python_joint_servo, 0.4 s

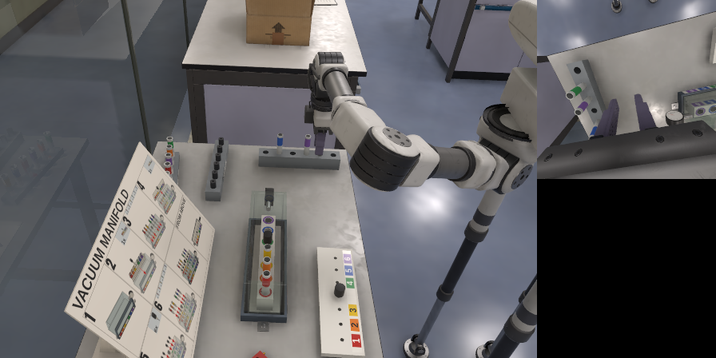R joints -35 109 83 119 70 87 95, 603 -188 148, 0 0 -100, -1 100 0, 28. Torso joints 579. Base. Camera 724 775 827, 1 -77 -64, -100 -3 3
arm.servo_j([-0.614, 1.900, 1.447, 2.083, 1.224, 1.519, 1.654])
arm.gripper.move(0.028)
torso.move(0.579)
base.move(0.000, 0.000, 0.000)

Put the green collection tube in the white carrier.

arm.servo_j([-0.335, 1.908, 1.519, 1.963, 1.243, 1.487, 1.509])
